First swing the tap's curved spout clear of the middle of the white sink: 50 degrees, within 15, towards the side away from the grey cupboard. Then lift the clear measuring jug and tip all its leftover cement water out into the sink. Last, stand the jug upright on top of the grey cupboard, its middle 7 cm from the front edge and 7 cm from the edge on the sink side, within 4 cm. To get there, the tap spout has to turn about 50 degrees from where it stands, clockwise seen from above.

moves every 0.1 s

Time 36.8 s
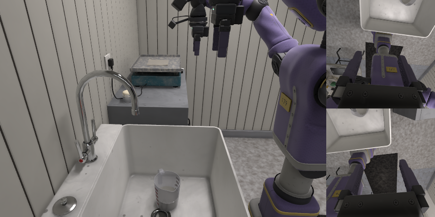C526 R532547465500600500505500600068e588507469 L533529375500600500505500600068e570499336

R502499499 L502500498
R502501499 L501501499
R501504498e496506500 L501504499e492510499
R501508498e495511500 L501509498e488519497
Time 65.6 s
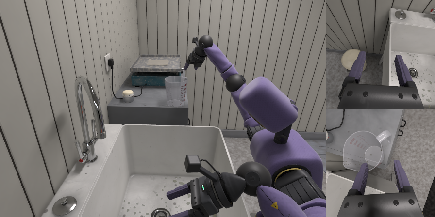C526 R534578520474578557594507533047e580582474 L503603329413550505505500600055e578607292

done
